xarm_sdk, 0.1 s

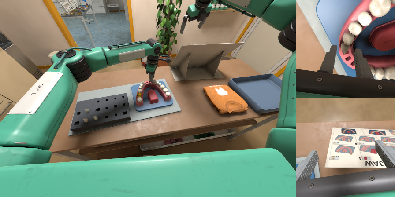R 821 -309 341, 42 -4 -91, 23 -96 15, 110. L 666 -66 97, 1 0 -100, -93 36 -1, 33. Base. Camera 132 -6 545, 62 -4 -78, -6 -100 0
right.set_servo_cartesian([820.9, -308.5, 340.6, 170.6, -23.4, 17.0])
right.set_gripper_position(850)
left.set_servo_cartesian([665.6, -65.7, 97.3, -179.5, 0.0, -111.1])
left.set_gripper_position(258)
base.move(0.0, 0.0, 0.0)

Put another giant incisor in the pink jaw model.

right.set_servo_cartesian([820.7, -308.6, 340.7, 170.6, -23.4, 17.0])
left.set_servo_cartesian([643.9, -38.5, 120.7, -179.6, 0.1, -107.9])
base.move(-0.1, 0.0, 0.0)
